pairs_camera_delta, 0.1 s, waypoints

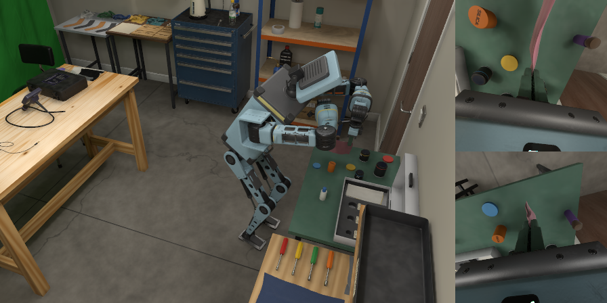R 548 -83 2065, 15 80 58, 38 -59 71, 2. L 679 -47 2020, -1 77 64, 38 -59 71, 2. Base. Camera 2192, 0 -77 -63

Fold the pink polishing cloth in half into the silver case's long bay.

R: position x=+11 y=-14 z=-21 rotation rx=-0.6 ry=+0.0 rz=-0.8 grip=-2 | L: position x=+11 y=-14 z=-20 rotation rx=-0.2 ry=+0.1 rz=+0.8 grip=-2 | base forward=+0 left=+1 turn_left=+0.0
